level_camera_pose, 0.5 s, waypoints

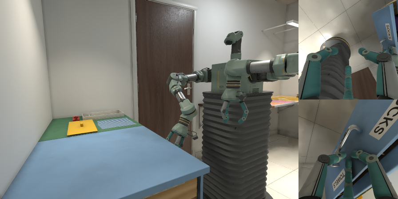R 119 370 803, -44 87 -21, -79 -49 -38, 14, tips 0 -15 147, 14 8 147, -13 8 146. L 389 184 713, -3 100 -1, -90 -3 -44, 60, tips 0 38 147, 33 -19 147, -33 -19 147. Base. Camera 1104, 0 11 99, 100 2 0
R530593451456587479421451462014t500500500i500500500m500500500 L597546428497600499410497456060t500500500i500500500m500500500 B500500500

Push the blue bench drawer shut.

R524591448455587479422450462026i500513501m499511501 Li501500500
